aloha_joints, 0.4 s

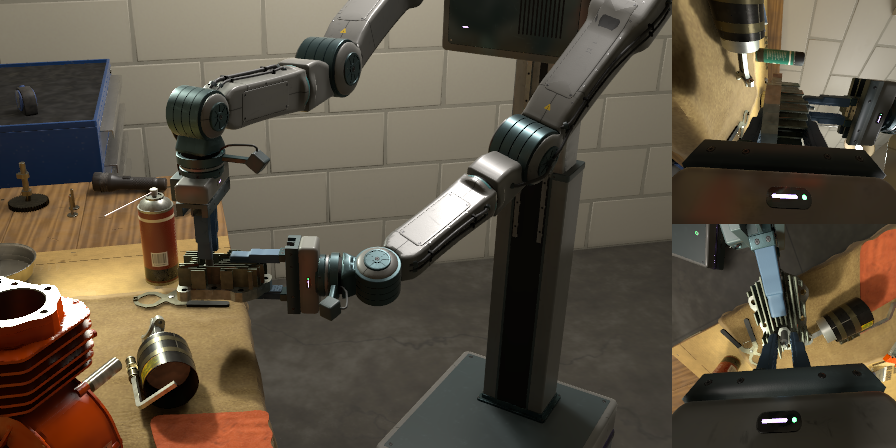R joints 65 -5 31 -2 -95 70, 813 -183 168, -1 0 -100, 91 41 -1, 18. L joints 43 -16 29 93 -48 -22, 790 -143 124, 49 -87 -1, 1 -1 100, 46. Torso joints 888. Camera 1632 598 709, -76 -51 -41, -56 83 -1
[0.751, -0.278, 0.512, 1.617, -0.837, -0.383, 0.42, 1.129, -0.080, 0.535, -0.039, -1.665, 1.219, 0.16, 0.888]

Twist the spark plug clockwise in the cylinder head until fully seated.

[0.747, -0.278, 0.519, 1.621, -0.840, -0.385, 0.32, 1.128, -0.080, 0.537, -0.037, -1.667, 0.118, 0.16, 0.888]
